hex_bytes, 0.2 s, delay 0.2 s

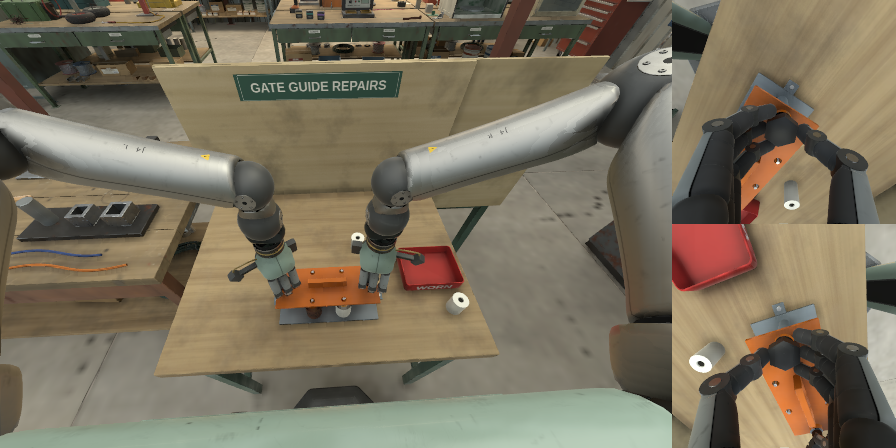R 92 557 291, 0 100 0, -18 0 -98, 32, tips 0 -25 145, 23 19 145, 0 25 147, -23 18 146. L -137 558 280, -2 100 0, -54 -1 84, 32, tips 0 23 144, 23 -17 145, 0 -27 147, -23 -17 146. Base. Camera 1524, 0 77 64, 100 0 0

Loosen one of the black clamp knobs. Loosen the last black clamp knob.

7FC7FE8007FB81125CDD88008008008008008008008008008008008008117F98037FE7FD244DDF800800800800800800800800800800800800800800800
